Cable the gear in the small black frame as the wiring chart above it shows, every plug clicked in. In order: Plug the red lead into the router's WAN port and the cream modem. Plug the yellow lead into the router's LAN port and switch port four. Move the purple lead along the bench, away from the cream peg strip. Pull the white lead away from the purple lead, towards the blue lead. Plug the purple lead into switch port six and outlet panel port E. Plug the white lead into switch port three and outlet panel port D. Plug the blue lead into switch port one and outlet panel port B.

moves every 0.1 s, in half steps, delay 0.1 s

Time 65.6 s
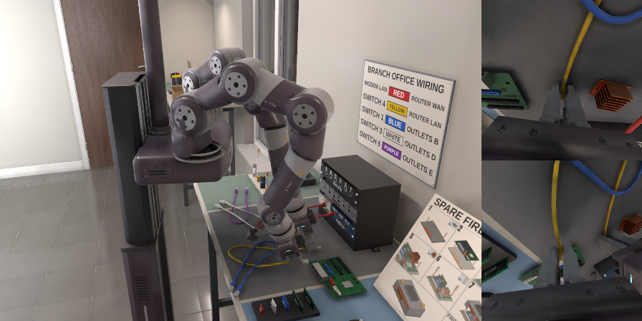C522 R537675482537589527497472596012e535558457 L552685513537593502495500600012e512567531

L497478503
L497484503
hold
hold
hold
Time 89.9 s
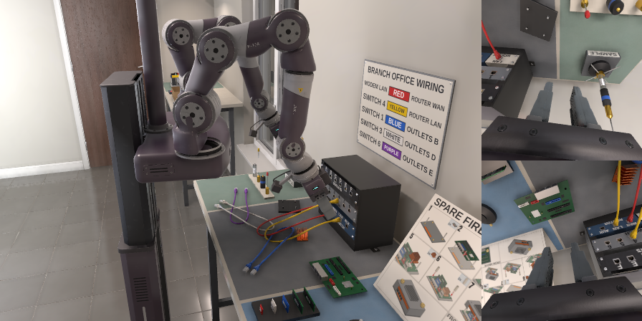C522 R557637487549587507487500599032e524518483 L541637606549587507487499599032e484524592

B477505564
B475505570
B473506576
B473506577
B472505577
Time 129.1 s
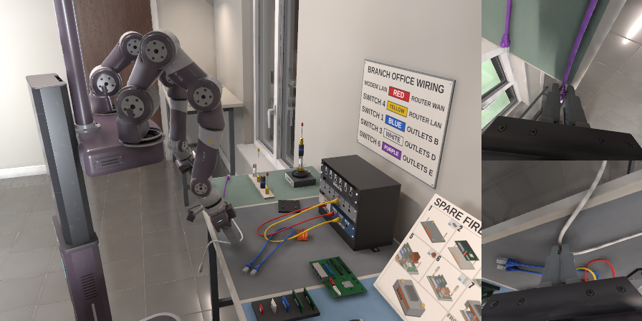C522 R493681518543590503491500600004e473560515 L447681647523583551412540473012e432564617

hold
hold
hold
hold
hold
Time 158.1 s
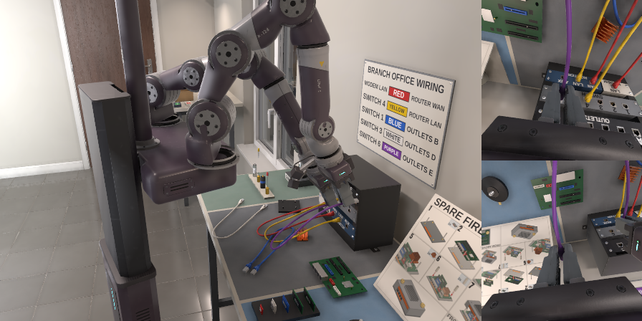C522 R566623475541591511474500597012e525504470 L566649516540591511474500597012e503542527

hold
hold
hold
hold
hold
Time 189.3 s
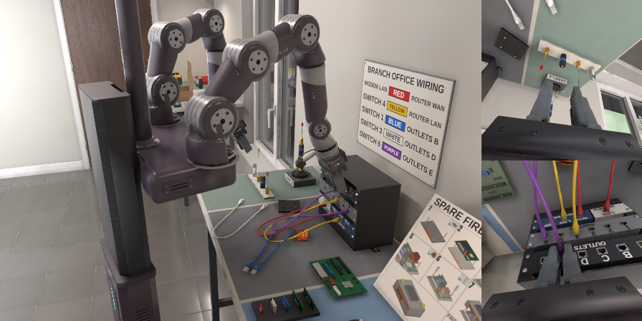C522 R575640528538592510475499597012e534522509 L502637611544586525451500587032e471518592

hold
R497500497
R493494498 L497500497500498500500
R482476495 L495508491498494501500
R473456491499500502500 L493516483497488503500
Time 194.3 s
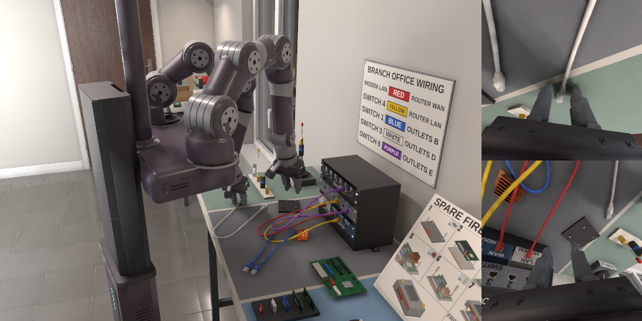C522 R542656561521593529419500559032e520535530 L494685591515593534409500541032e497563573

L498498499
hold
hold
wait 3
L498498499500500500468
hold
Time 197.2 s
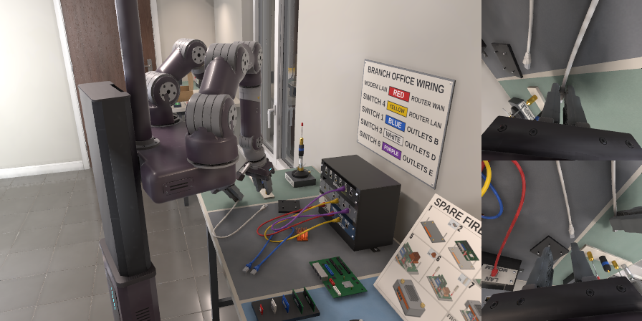C522 R516662572521593529419500559032e501540542 L494681590561578514423555533012e478570597

R475504507 L499496498491502482500
R488502501
hold
R499498498 L499498498
hold
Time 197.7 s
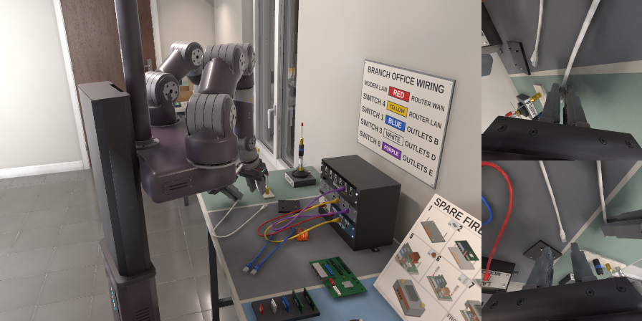C522 R512663573522593530419500559032e497542544 L494680591570571509430564531012e469575605

R500500500
R504516505
R508536512500498500500
R510548514
R508552512
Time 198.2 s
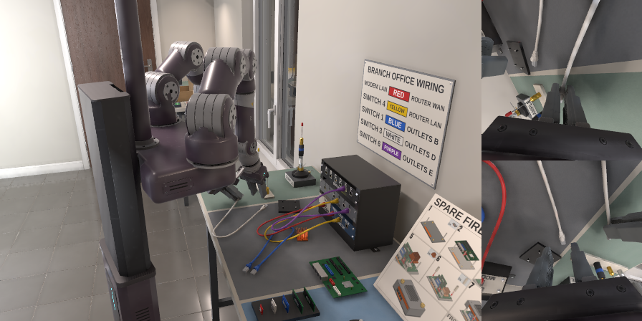C522 R513669576521593530419500559032e498546545 L494680591570571509430564531012e468575605

R504546507
R501536502
R499520498
hold
hold
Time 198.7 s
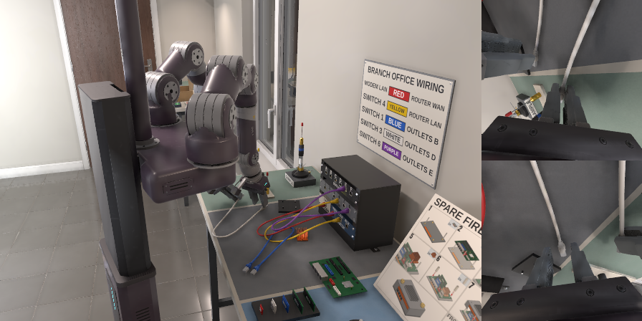C522 R514678578521593530419500559032e499557547 L494680591570571509430564531012e469575605

hold
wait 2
R499504498
R501508498
R501510498
R500510500
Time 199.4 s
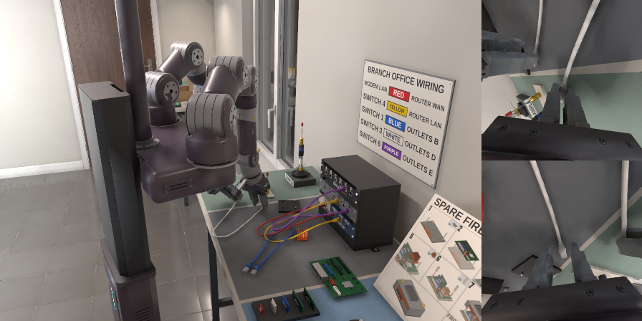C522 R514680578521593530419500558032e499558547 L494680591570571509430564531012e469575605

R500508500
R500508500
R502508499
R502506499
R502504501
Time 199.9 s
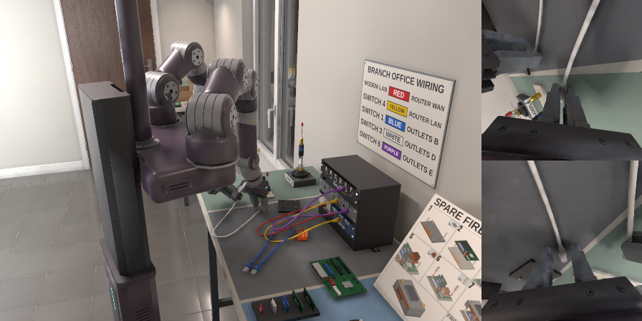C522 R514682578521593530419500558032e499561548 L494680591570571509430564531012e469575605

R503504503
R505504503
R505502503
R503502503
R502502501
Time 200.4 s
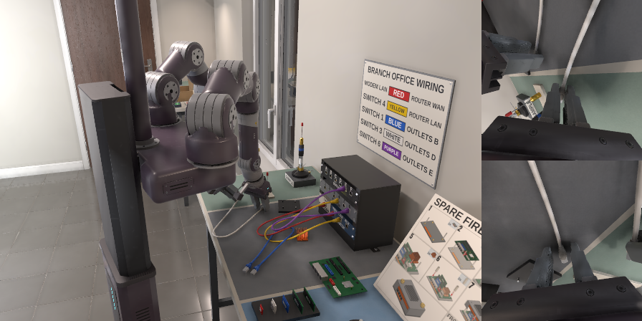C522 R516684580521593530419500558032e500563548 L494680591570571509430564531012e469575605

R502504501
R502504501
R504504501
R505506503
R499498498
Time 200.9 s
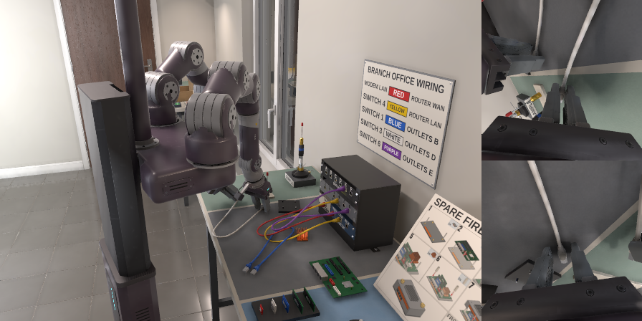C522 R516685580521593530419500558032e500564548 L494680591570571509430564531012e469575605

hold
hold
hold
hold
hold
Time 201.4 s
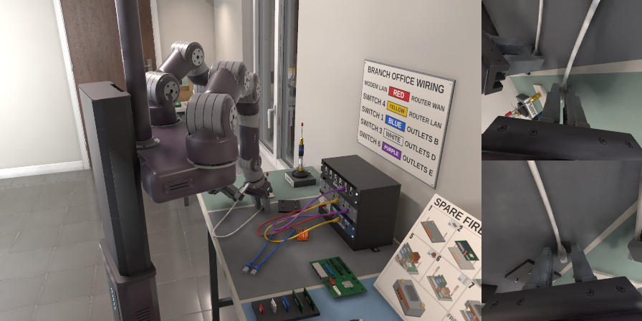C522 R516685580521593530419500558032e500563548 L494680591569571509430564531012e469575605

hold
R499498498499500498468
hold
R499498496
hold
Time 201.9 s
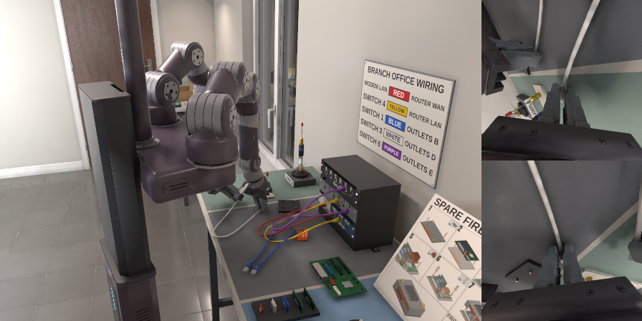C522 R516684580522593529419501558012e500563548 L494680591570571509430564531012e469575605

hold
R499488498
R499478498
R499482498
hold
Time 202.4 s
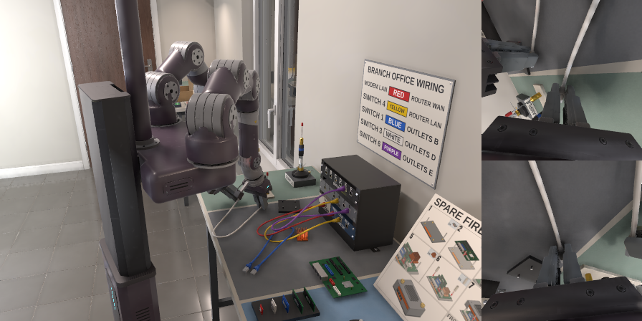C522 R516682580522593530419501558012e500561548 L494680591570571509430564531012e469575605

R499498496
hold
R499494498 L499494498
R501470498 L499470498
R502440499 L501442498
R507414502 L506418500
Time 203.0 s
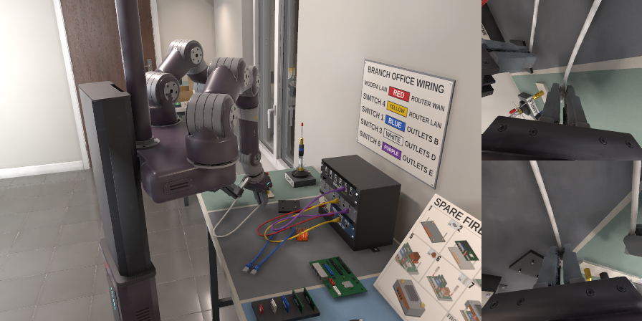C522 R516677580522593530419501558012e500558548 L494676591569571509430564531012e469572605

R514398504 L513400502
R519392507 L518394505
R522390504 L523392506
R531396491500504500500 L532396497502506501500
R540404472500506500500 L543406484507512504500
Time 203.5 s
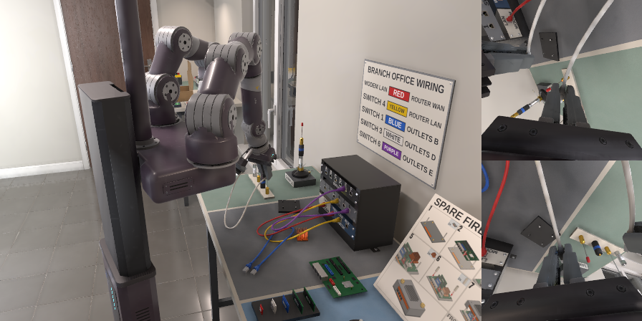C522 R521650582522593530419500559012e501534543 L498650593569572510429564531012e470545602

R550426442500510500500 L556434461513518509500
R556448418502512499500 L565462442516524512500
R558468403501514498500 L568482431518528513500
R557478399499516498500 L565492430519530515500
R557480399499516498500 L562498433519530515500
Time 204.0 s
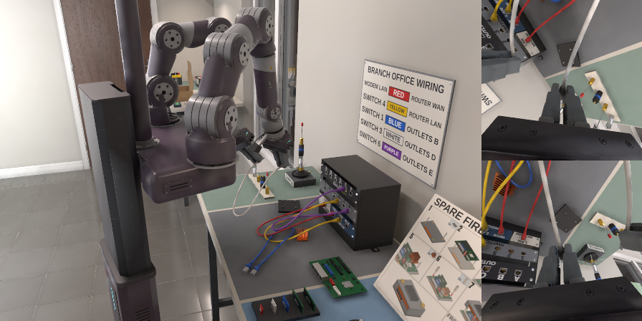C522 R535635564525592529425500566012e507517527 L514638581563578506432550553012e479525580

R557480399499516498500 L558500434518530513500
R555480399499516498500 L559500436518528513500
R555480399501516498500 L561498435519528515500
R557480399501516498500 L561498435519528515500
R557482399499516498500 L561498435519530515500
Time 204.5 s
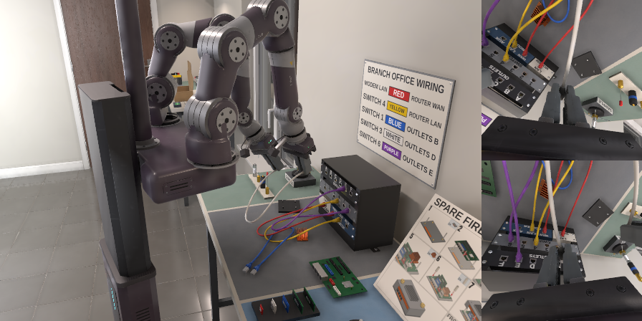C522 R550629539530592527435499576012e515512509 L531638564552585506444529577012e486521561

R557480399499516498500 L559498436518530513500
R557478401499518498500 L559498436518528513500
R556480403499516498500 L554498441516526512500
R553480408499514498500 L548500449514524513500
R541482426499512498500 L541504461511518509500
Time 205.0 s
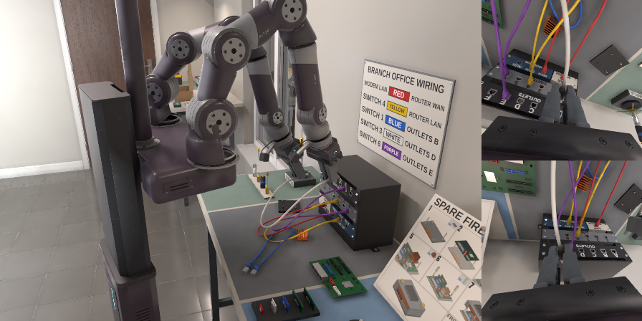C522 R565624513534591523446499584012e522507493 L547639547542590509463508592012e495522548

R529486448499510498500 L534508474510514506500
R513492473 L530514481507510502500
L528520488504508501500
R498498501 L526528495502506501500
L523532500502504501500
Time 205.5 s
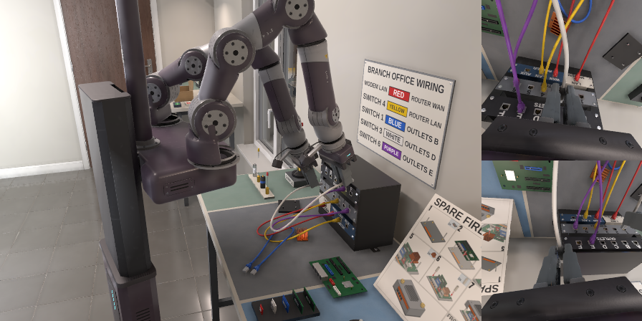C522 R571622504536591521451499587012e525505485 L556644541538592511473500596012e502528542

L519534501
L515530502
L507516504
hold
hold
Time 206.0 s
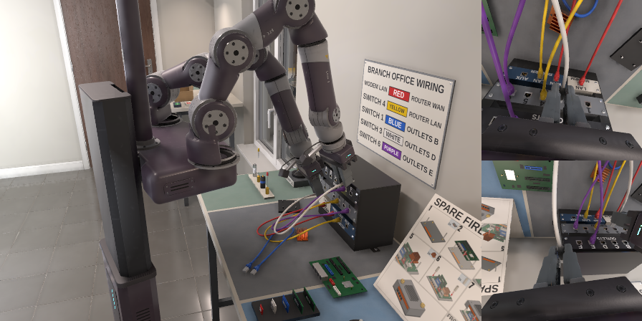C522 R571622503536591521451499587012e526506485 L561651541537592511474499597012e506537541

hold
hold
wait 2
R497498503 L494498502
hold
hold
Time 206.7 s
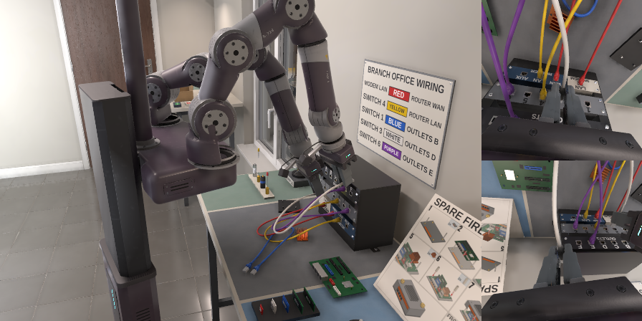C522 R571622504536591521451499587012e526506486 L560651542537592511474499596012e506537542

hold
L499506504501504496500
L504512505502508491500
L505512505502508491500
L505512505501510489500
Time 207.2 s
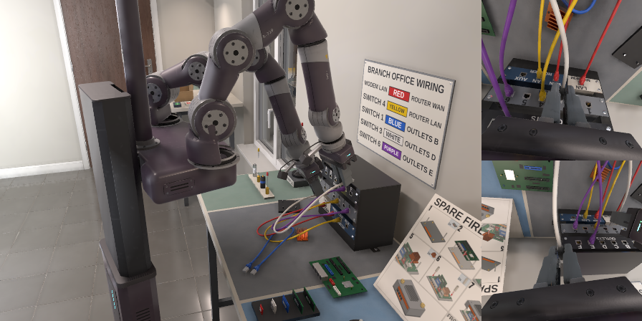C522 R571622504536591521451499587012e526506486 L561653542541591511477499597012e507538542

L506510507501510489500
L505512505501510489500
L505510503502508491500
L507508502500506492500
L512504505500504494500
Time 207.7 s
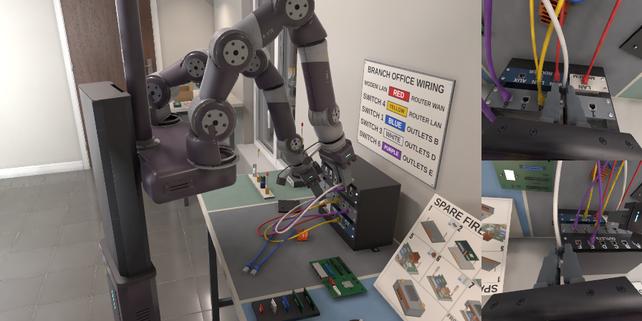C522 R571622504536591521451499587012e526506486 L564656543549587508485499599012e507543543

L512500505
L507498504
hold
hold
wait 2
L498498501
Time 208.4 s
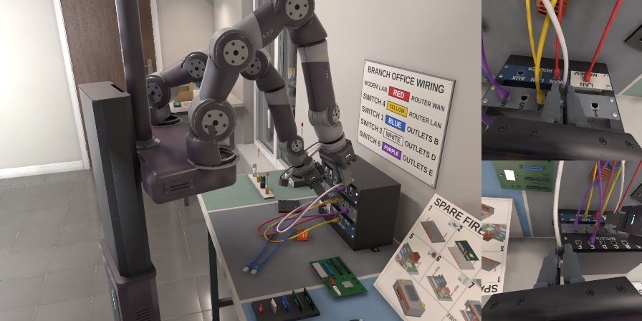C522 R571622504536591521451499587012e526506486 L566657544551586507486500599012e507544544

hold
L498496501
L499498502
L499500504
L499500504
L499500504
L497500505
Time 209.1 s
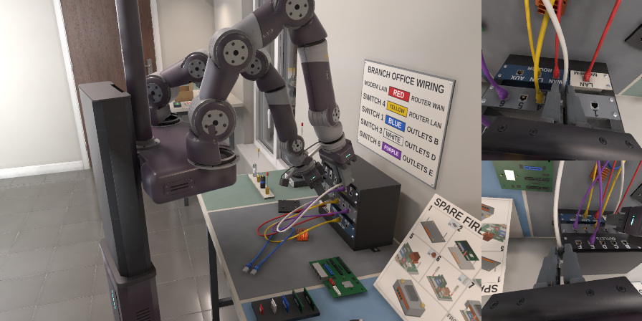C522 R571622504536591521451499587012e526506486 L567657544551586507486500599012e508545545

L498500507500500500500
L497498505499496504500
L499496502499488511500
L498494501498484515500
L499492498499486517500
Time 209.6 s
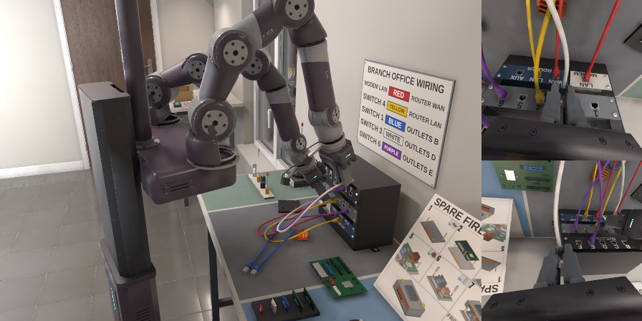C522 R571622504536591521451499587012e526506486 L567657544547588508484500599012e508544545

L497494497496486514500
L497496497
hold
hold
hold
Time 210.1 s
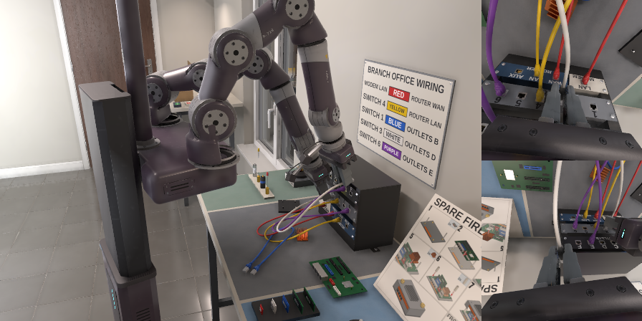C522 R571622504536591521451499587012e526506486 L567656544538592510475500597012e509544544

L498498501
L502498501
L505498503
L504498505
L503498503
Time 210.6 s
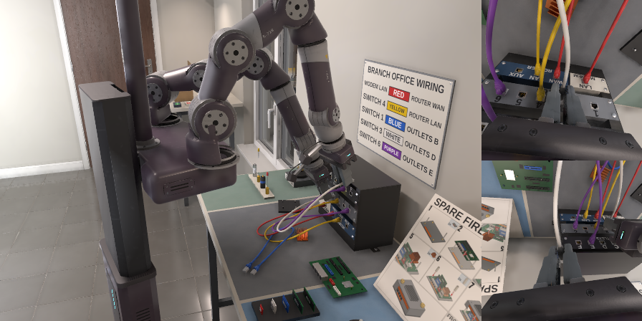C522 R571622504536591521451499587012e526506486 L568656544538592510475500597012e509544544

L505498503
L505498503
L503498503
L503498503
L505498503
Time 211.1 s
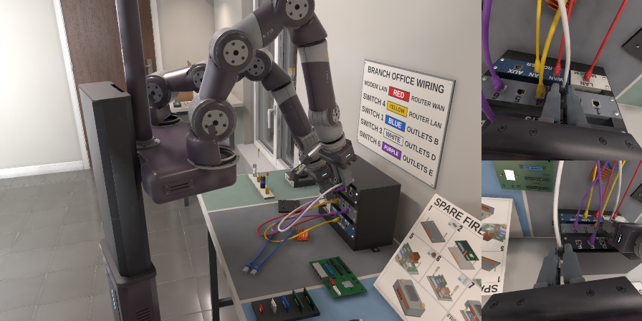C522 R571622504536591521451499587012e526506486 L570656544538592510475500597012e510545544

hold
L505500505
hold
hold
L499500502500500500500
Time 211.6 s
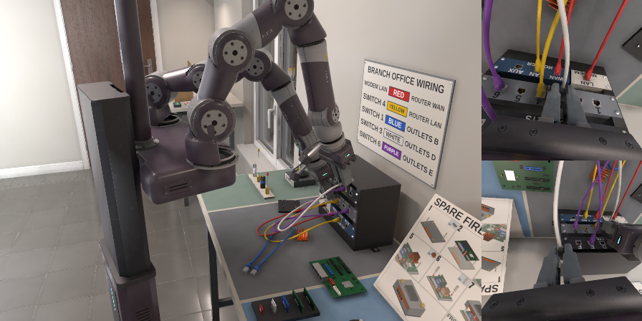C522 R571622504536591521451499587012e526506486 L570656544538592510475500597012e510546545

hold
L501500504
L499500502
L497500503
L494500502
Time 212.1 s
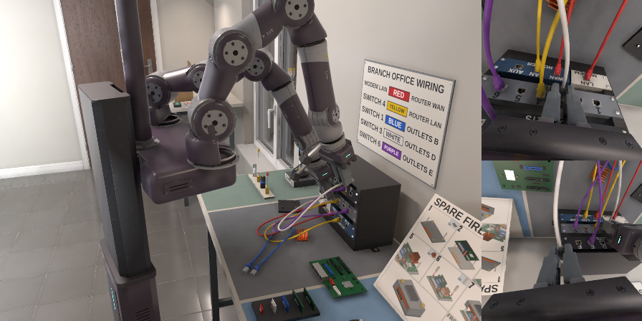C522 R571622504536591521451499587012e526506486 L570656544537592510475500597012e510545545

hold
L490500501
L487500499
L485500500
hold
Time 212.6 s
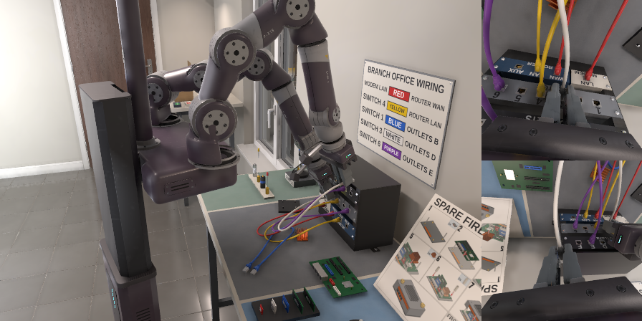C522 R572623504536591521451499587012e526506486 L570656544538592510475500597012e510545544

hold
L494496500500500500500
hold
hold
hold
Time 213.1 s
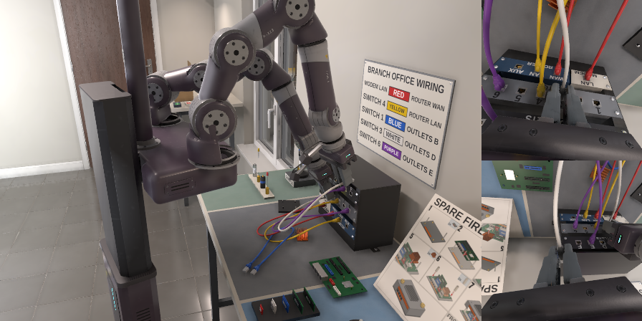C522 R571622504536591521451499587012e525505486 L570656544538592510475500597012e510545544

L496498501
hold
hold
hold
L496498501500500500510
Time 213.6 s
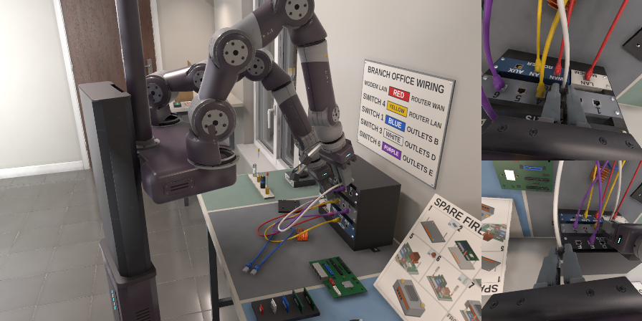C522 R571622504536591521451499587012e526506486 L570656544538592510475500597012e510545545

hold
hold
hold
hold
L487486498
L474464495
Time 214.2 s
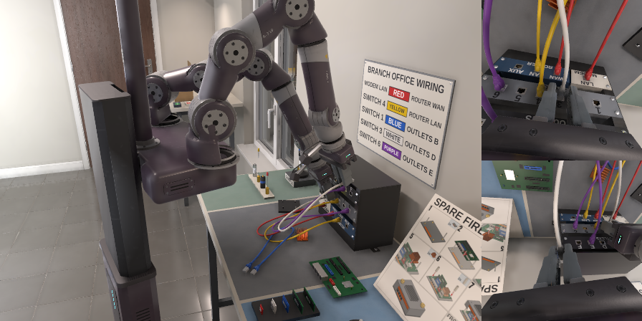C522 R571622504536591521451499587012e526506486 L570656544538592510475500597022e510545545

L467446495
L470436496500500500510
L464428506502498499500
L452424520
L441440542502496499500
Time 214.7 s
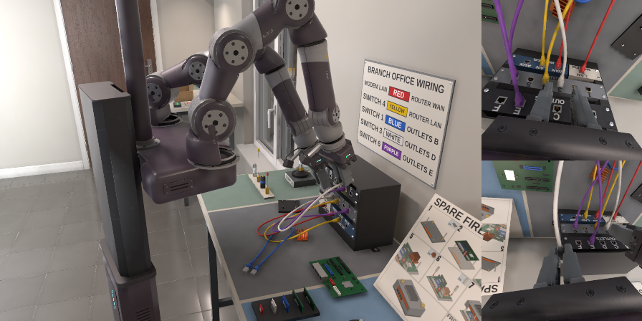C522 R571622504536591521451499587012e526506486 L563642543539592510474500597032e504530544

L433474565502492499500
R491498511500504500500 L429498578501490498500
R482498532498508501500 L424504584501490498500
R475496551498512499500 L425504581501492498500
R467498561500516500500 L430504576501492498500
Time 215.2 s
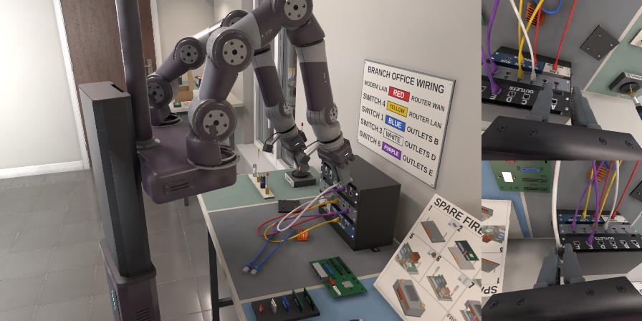C522 R570623507537591520453500588012e524506488 L547634559540591514469499595032e496518553

R463498567501516502500 L436502568501492498500
R464500571501518502500 L435502572501492498500
R467506574501518502500 L432504582503490497500
R476512563500516500500 L429504587503490497500
R486516546500512500500 L426504585503490497500
